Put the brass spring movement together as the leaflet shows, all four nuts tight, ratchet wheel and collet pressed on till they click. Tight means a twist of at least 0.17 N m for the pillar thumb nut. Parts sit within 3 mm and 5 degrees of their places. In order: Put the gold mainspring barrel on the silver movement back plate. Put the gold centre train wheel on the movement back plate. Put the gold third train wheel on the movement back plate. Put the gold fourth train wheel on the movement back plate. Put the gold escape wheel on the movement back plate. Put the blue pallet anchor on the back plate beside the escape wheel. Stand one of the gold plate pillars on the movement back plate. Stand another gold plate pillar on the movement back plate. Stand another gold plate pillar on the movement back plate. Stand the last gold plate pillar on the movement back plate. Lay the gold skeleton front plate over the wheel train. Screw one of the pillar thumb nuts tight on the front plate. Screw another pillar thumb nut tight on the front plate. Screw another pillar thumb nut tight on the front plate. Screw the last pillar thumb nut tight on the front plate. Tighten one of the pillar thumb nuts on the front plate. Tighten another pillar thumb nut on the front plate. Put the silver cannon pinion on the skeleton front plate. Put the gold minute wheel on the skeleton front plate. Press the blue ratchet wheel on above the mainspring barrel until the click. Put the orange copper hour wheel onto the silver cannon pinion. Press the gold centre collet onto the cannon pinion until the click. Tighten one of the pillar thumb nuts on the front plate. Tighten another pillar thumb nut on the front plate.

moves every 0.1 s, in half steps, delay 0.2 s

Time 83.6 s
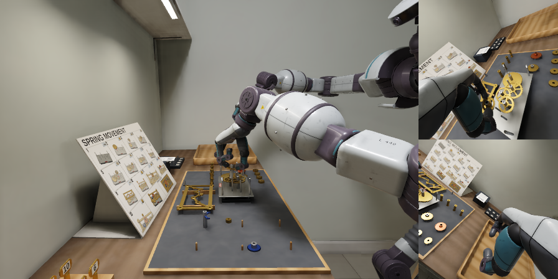C509 R544534577500600500400500494019t524531633i525586635m509554593e675488628 L514557456500600500576500434015t524468634i526419635m509444580e589535343

hold
hold
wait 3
L498500500505500495500
L496502501509500489500
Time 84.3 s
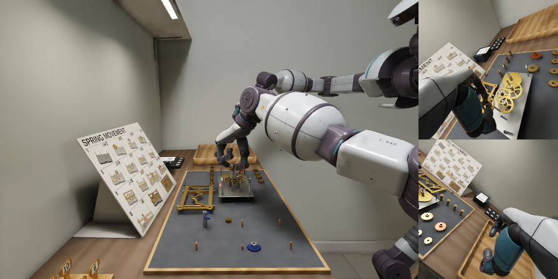C509 R544534577500600500400500494019t524531633i525586635m509554593e675488628 L514557456500600500575500434015t524468634i526419635m509444580e589535343

L496502501510500486500
L496500501509500489500
L498500500507500491500
L500502500505500493500
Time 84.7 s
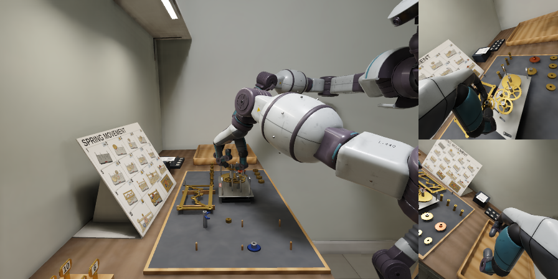C509 R544534577500600500400500494019t524531633i525586635m509554593e675488628 L514557456508600506575498434015t524468634i526419635m509444580e589536343

L500502500
L500504500500502498500
L498506500500510500500
L498508500500520500500
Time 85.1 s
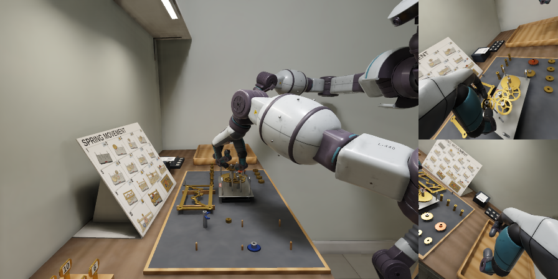C509 R544534577500600500400500494019t524531633i525586635m509554593e675488628 L514558457512599508575497434015t524468634i526419635m509444580e589536344

L498508500500524500500
L498508502500526500500
L498506500500524500500
L500502500500518500500
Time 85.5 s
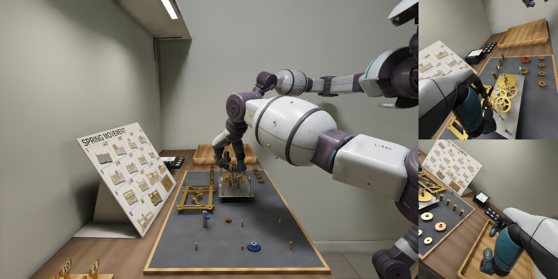C509 R544534577500600500400500494019t524531633i525586635m509554593e675488628 L514560457513599506563496422015t524468634i526419635m509444580e588536345

L500500498500510500500t500494497i501506498m500500499
hold
hold
L500512500
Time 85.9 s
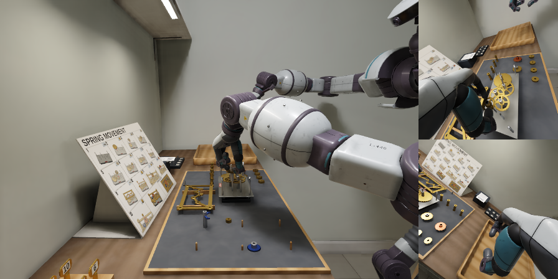C509 R544534577500600500400500494019t524531633i525586635m509554593e675488628 L514560457513599505555497417015t524467634i526419635m509444579e588536346

L500524500
L500536498
L500538498e508510497
L500534498
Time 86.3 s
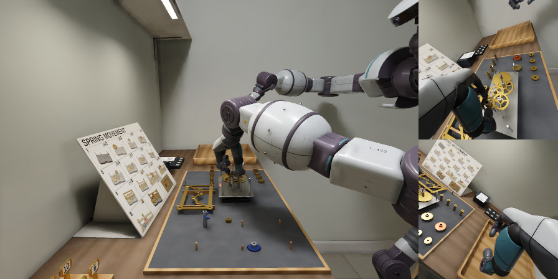C509 R544534577500600500400500494019t524531633i525586635m509554593e675488628 L514564457514599505555497417015t524467634i526419635m509444579e589538346

L500522498t500496497i501505498m500500501
L500512498t500498498i500504499m500500502
Li500503499m500501504
R500500500
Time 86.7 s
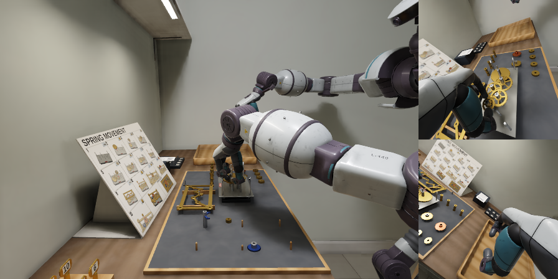C509 R544534577500600500400500494019t524531633i525586635m509554593e675488628 L514569457514599505555497417015t524467633i526418635m509444580e590539346

Lm500501503
hold
hold
L500502498500502500500t500499499i500502499
L500502498500504500500t499500500i500501500m500500499
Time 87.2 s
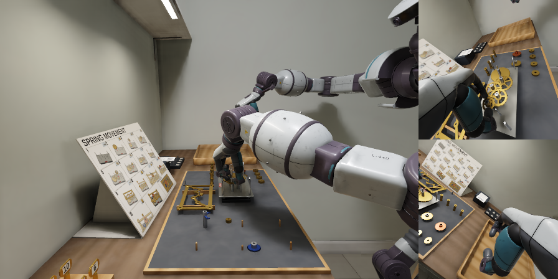C509 R545534577500600500400500494019t524531633i525586635m509554593e675488628 L514569457513599505555497417015t525467633i526418635m509446584e590539346

Lt500501500i500499500
hold
L500502500t500502500i500498500
L500500500t500502500
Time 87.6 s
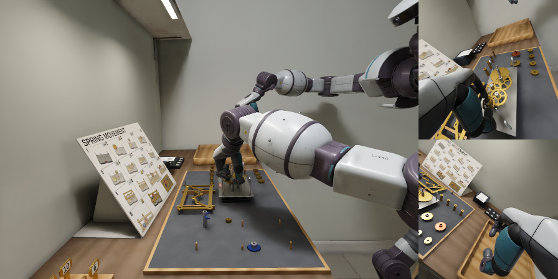C509 R544534577500600500400500494019t524531633i525586635m509554593e675488628 L514570457513599505554497416016t524467633i526417635m509446583e590539346

L500488500t500502500i499497500
L498472500
L495452491500504502500m500500503
L491444479500510502500i500499500m500500506
L480460456503520504500m500500507
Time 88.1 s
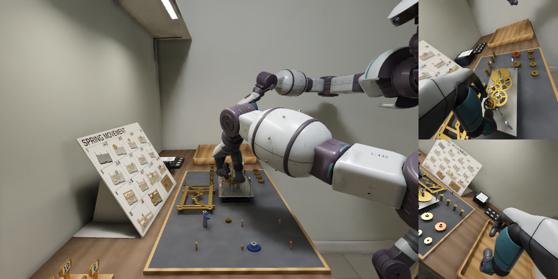C509 R544534577500600500400500494019t524531633i525586635m509554593e675488628 L513566456513599505554497416020t524470633i525414635m509446583e588537345

L469486438503530506500m500500506
L463504426501534506500m500500504
L463506424501534506500m500500503
L463506426501534506500
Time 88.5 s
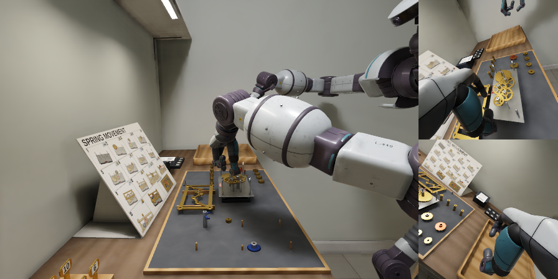C509 R545534577500600500400500494019t524531633i525586635m509554593e675488628 L509559446510599504538500408020t524470633i525413635m509446591e589534342

L466508428499534506500e493482495
L466506428499534506500e490478499
L465504426499534506500
L466506428499534506500
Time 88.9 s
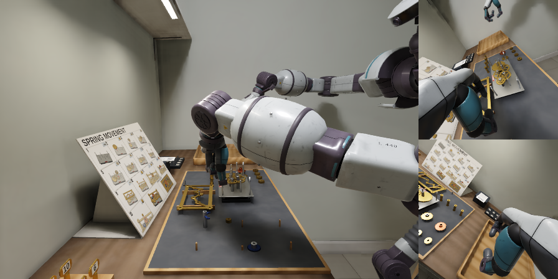C509 R544534577500600500400500494019t524531633i525586635m509554593e675488628 L501561430506600503513502401020t524470633i525413635m509446593e588531341

L466510430497534506500
L469526440497528505500
L477544455496522503500
L488546475496512503500
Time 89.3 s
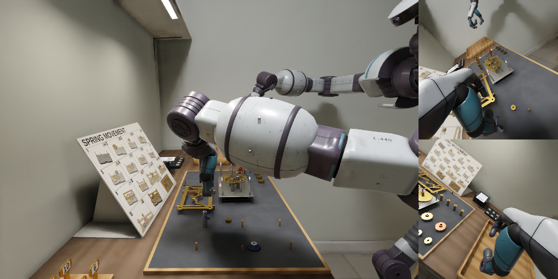C509 R544534577500600500400500494019t524531633i525586635m509554593e675488628 L493562414501600502488502401020t524470633i525413635m509446593e585527344

L495532493
L500518500
hold
hold
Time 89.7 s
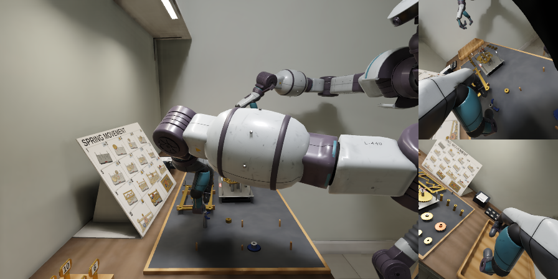C509 R544534577500600500400500494019t524531633i525586635m509554593e675488628 L490570410500600501480501402020t524470633i525413635m509446593e584529346

hold
hold
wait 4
Le497484492
Le496466482
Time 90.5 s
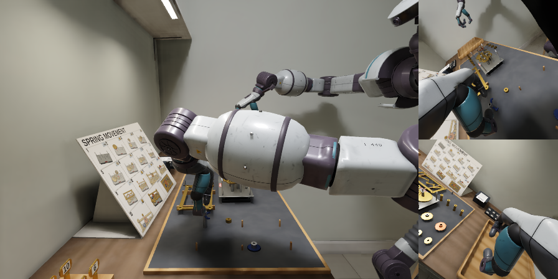C509 R544534577500600500400500494019t524531633i525586635m509554593e675488628 L491571410500600500481500402020t524470633i525413635m509446593e584529346

Le495456478
Le493456481
Le494456483
Le494456485
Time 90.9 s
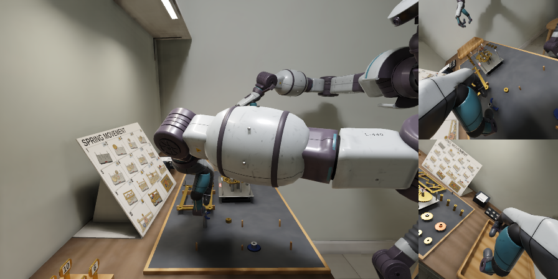C509 R544534577500600500400500494019t524531633i525586635m509554593e675488628 L491571410500600500481500402020t524470633i525413635m509446593e583521342

Le494454487
L500500498e494456489
Le495456491
Le491456495
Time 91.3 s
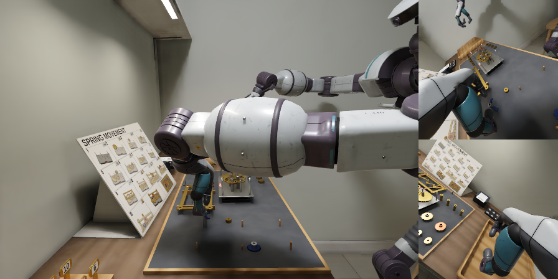C509 R544534577500600500400500494019t524531633i525586635m509554593e675488628 L491571410500600500481500402020t524470633i525413635m509446593e582511339

Le492456497
L500498498e495464497
hold
hold
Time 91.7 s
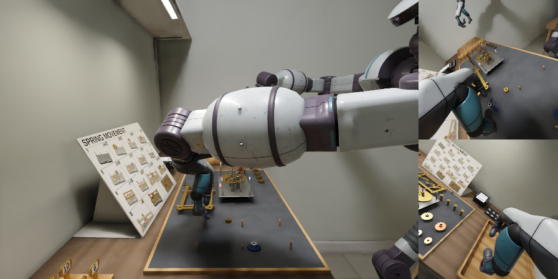C509 R544534577500600500400500494019t524531633i525586635m509554593e675488628 L491571410500600500481500402020t524470633i525413635m509446593e581502338

hold
hold
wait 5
L501506504t500497500i501503500
L503510506t500495500i501505500
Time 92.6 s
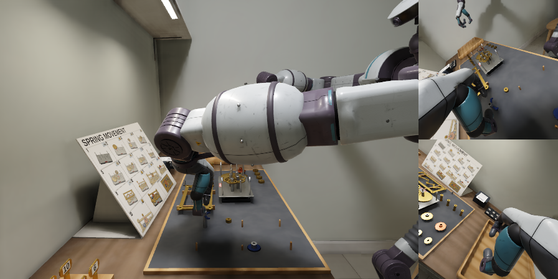C509 R544534577500600500400500494019t524531633i525586635m509554593e675488628 L491571410500600500481500402020t524470633i525413635m509446593e581502338

L503514504
L500514500i500505500
L500516500i500505500
L500512500i500505500
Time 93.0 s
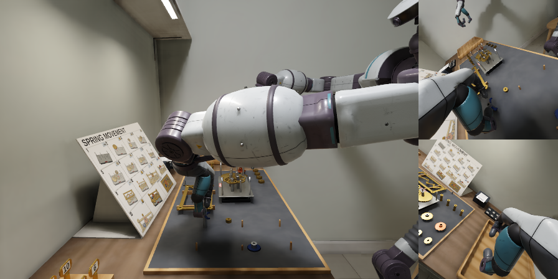C509 R544534577500600500400500494019t524531633i525586635m509554593e675488628 L491573410500600500481500402013t524466633i526418635m509446593e581503338

L500508500t500498500i501505500
L500504500t500497500i501505500
Lt500496500i501505500
Li500505500
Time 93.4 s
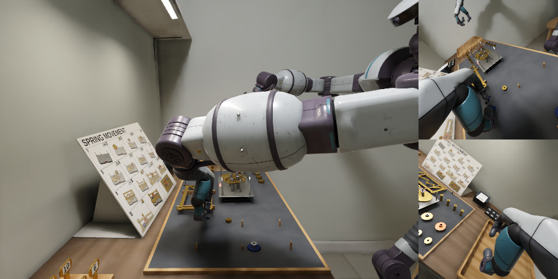C509 R544534577500600500400500494019t524531633i525586635m509554593e675488628 L491575410500600500481500402008t524463633i527425635m509446593e581504339

Lt500496500i500505500
Lt499496500i500505500
Lt500496500i500500501
Lt500499500i500499500
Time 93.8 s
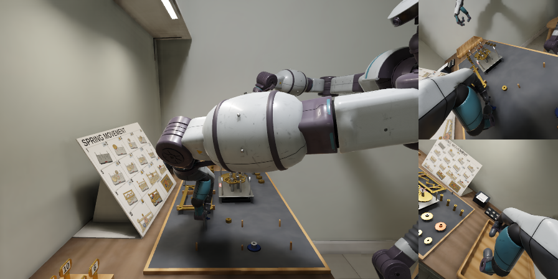C509 R544534577500600500400500494019t524531633i525586635m509554593e675488628 L491575411500600500481500402001t524459633i527430635m509446593e581504339

Lt501497498i501504498m500500499
L500500500t501494496i502509495m500500496
L500490500t501490495i502511494
L500474500m500500496
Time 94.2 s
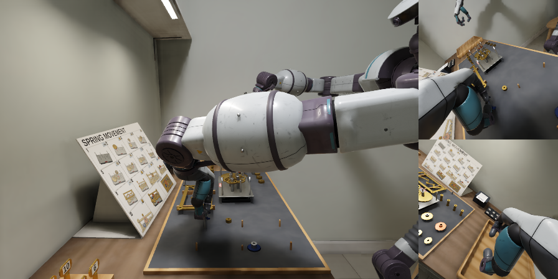C509 R544534577500600500400500494019t524531633i525586635m509554593e675488628 L491575410500600500481500402000t524457633i528431635m509446591e581504339

L500448500500496500500t501490496i502511495m500500496e503470490
L503434504500492500500t501494498i502508497m500500496
L508446511500480500500t501495498i501507497m500500496
L512472516500468500500t500497499i500505497m500500496
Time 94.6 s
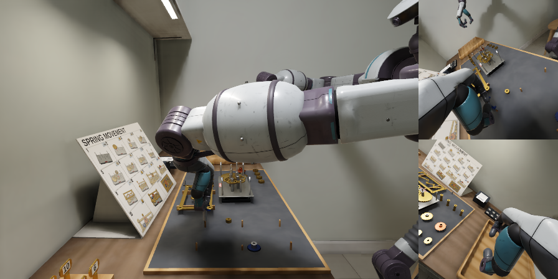C509 R544534577500600500400500494019t524531633i525586635m509554593e675488628 L491566411500600500484500401000t524457632i528432635m509446586e581499336

L515488518500462500500t501496499m500500496
L515492518502462500500t501494498i501506496m500500496e523482464
L515492518502462500500t501493497i501507496m500499497
L515492520500462502500t501492497i502508496m500499498
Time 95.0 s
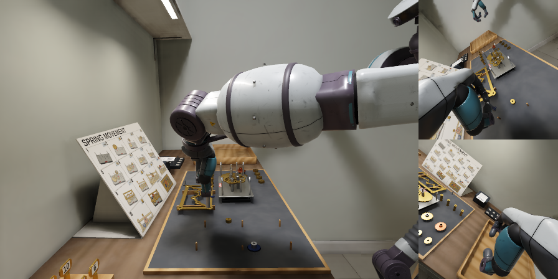C509 R544534577500600500400500494019t524531633i525586635m509554593e675488628 L494562414500600500510500400000t524458633i527432635m509446581e586496329

L515492520500462502500t501491496i502509495
L515492518502462500500t501490496i502510495m500499499
L513494518502462500500i501510494e516472482
L513492520500462502500t502489496i502511494
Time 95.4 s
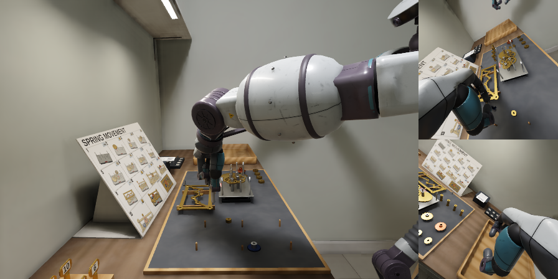C509 R545534577500600500400500494019t524531633i525586635m509554593e675488628 L497560418500600499534499406000t524457633i528432635m509445579e590492325

L515492520500462502500
L517494518500462500500
L515492518500462500500
L513492520500462502500e500476500
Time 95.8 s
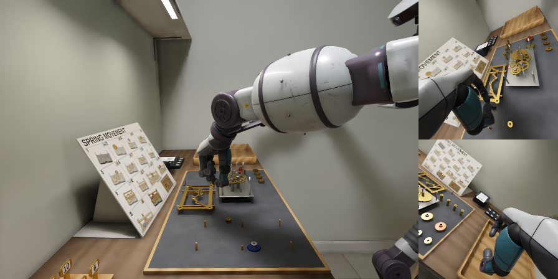C509 R544534577500600500400500494019t524531633i525586635m509554593e675488628 L500559423500600500563499422000t524456633i529432636m509444579e593485321

L513492520500462502500e497476505
L515494520500462500500e497484505
L515492520500462500500e493488509
L515494518500462500500
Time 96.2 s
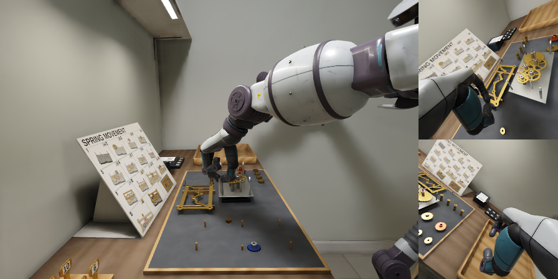C509 R544534577500600500400500494019t524531633i525586635m509554593e675488628 L503557427500600500582500443000t524456633i529432636m509444579e592480321

L513492518500462500500
L515494520500460500500
L515494520498460500500
L515494520498462500500e476492530
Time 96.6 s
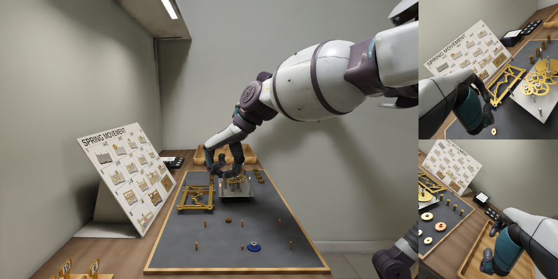C509 R544534577500600500400500494019t524531633i525586635m509554593e675488628 L506555431500600501595500469000t524456633i529432636m509444579e590480324

L513494520498462500500e474492532
L513494518498462498500e474496532
L515494520500462498500e474494534
L515492520498462500500e471492540
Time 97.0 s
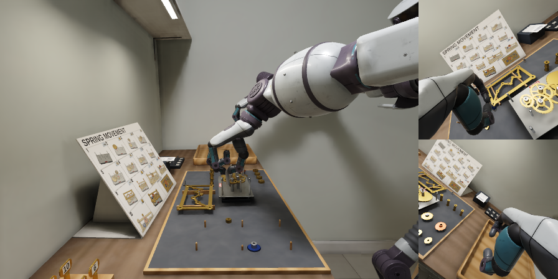C509 R544534577500600500400500494019t524531633i525586635m509554593e675488628 L509554435500600500600500498000t524456633i529432636m509444579e585479330

L513492520498462500500e470492545
L515496520498462498500
L513492520498462498500
L513494520498462498500
